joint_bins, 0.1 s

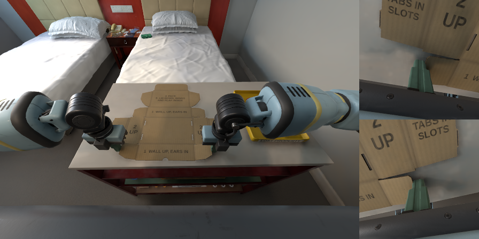R joints 117 37 -99 123 -97 82 -92, 402 -129 838, 0 0 -100, -3 -100 0, 0. L joints 105 56 -85 126 80 -89 70, 406 235 838, -1 0 -100, 0 -100 0, 0. Torso joints 376. Base. Head 0 52. Camera 201 0 1272, 62 0 -78, 0 -100 0

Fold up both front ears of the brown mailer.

131 125 131 127 133 131 130 1 133 125 129 128 133 125 131 1 128 128 128 128 128 128
